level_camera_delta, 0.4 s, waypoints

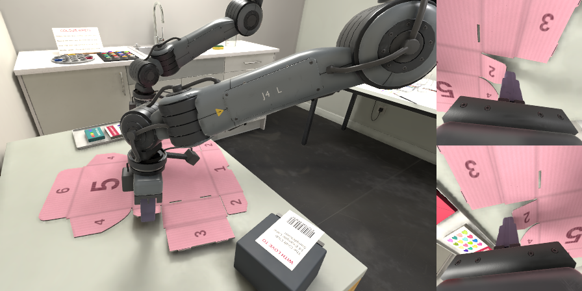R -233 393 715, -10 99 -2, 27 1 -96, 0. L -135 393 364, -10 99 -3, 27 -1 -96, 0. Base. Camera 441, 2 51 86, 100 -4 0

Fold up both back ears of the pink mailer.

R497532511499500500501 L503533490501500500500 B500500500
